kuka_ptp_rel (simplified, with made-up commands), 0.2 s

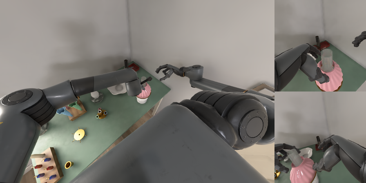R joints -53 61 17 104 -25 32 135, 380 -447 282, 33 71 -62, 93 -36 9, 55, tips 17 11 124, 27 82 125, 6 83 125, -13 40 67. L joints 83 5 -86 83 -145 58 -62, 418 -299 249, -4 -48 -88, -100 9 -1, 76, tips 17 0 124, 28 -93 125, 6 -93 125, -13 -40 67. Torso joints 831. Base. Camera 106 -43 773, 44 -32 -84, -59 -80 0

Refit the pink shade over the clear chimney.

R: PTP_REL {A1 0.17, A2 -0.05, A3 -0.14, A4 -0.23, A5 0.04, A6 0.13, A7 -0.11}
R: GRIP(55.4)
L: PTP_REL {A1 0.44, A2 6.50, A3 1.29, A4 7.45, A5 1.17, A6 1.58, A7 -0.53}
L: GRIP(76.4)
